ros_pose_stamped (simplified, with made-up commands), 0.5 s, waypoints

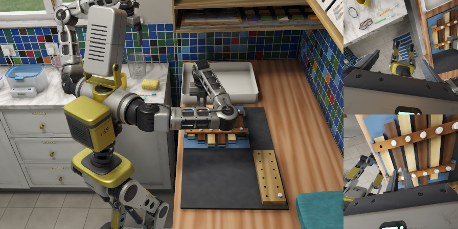R 403 -225 141, 0 -1 -100, 57 -82 1, 15. L 322 111 427, 0 0 -100, 0 -100 0, 110. Base. Camera -727 -1005 1132, 61 52 -60, 62 -78 -6
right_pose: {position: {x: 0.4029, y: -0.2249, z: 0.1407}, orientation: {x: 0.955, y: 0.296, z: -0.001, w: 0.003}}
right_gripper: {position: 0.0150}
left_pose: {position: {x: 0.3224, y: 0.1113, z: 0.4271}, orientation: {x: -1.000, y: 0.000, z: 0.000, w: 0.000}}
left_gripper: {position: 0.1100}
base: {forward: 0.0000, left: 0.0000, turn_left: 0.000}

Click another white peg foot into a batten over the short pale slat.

right_pose: {position: {x: 0.4294, y: -0.1455, z: 0.1107}, orientation: {x: 0.954, y: 0.301, z: 0.000, w: 0.001}}
right_gripper: {position: 0.0000}
left_pose: {position: {x: 0.3226, y: 0.1115, z: 0.4263}, orientation: {x: -1.000, y: 0.000, z: 0.001, w: 0.000}}
base: {forward: -0.0004, left: -0.0001, turn_left: 0.000}
